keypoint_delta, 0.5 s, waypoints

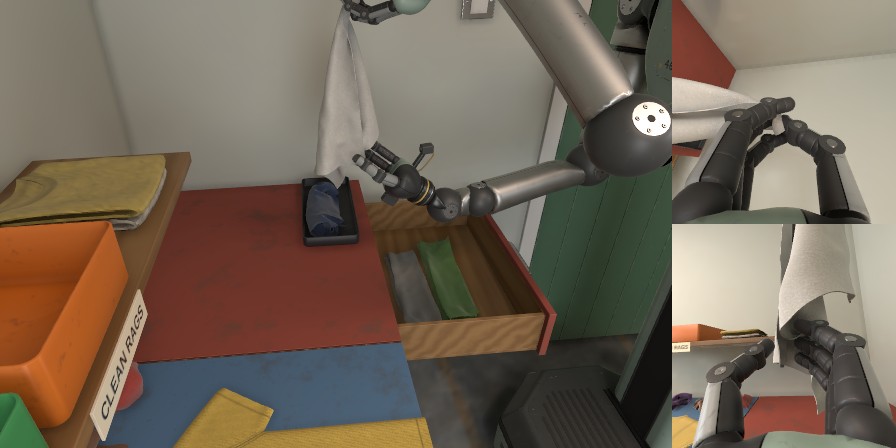R 34 423 902, -81 -58 -12, -14 -1 99, 22, tips 0 -20 145, 23 19 146, 0 19 146, -23 19 147. L 25 138 937, -85 24 46, -11 -95 29, 0, tips 0 0 140, 23 2 142, 0 -15 149, -23 1 143. Base. Camera 1511, -1 54 84, 100 3 0

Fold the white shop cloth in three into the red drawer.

R500500500499500505501500496t500500500i500500500m500500500r500500500 L500500500t500492495i500500500m500517494r500500500 B500500500
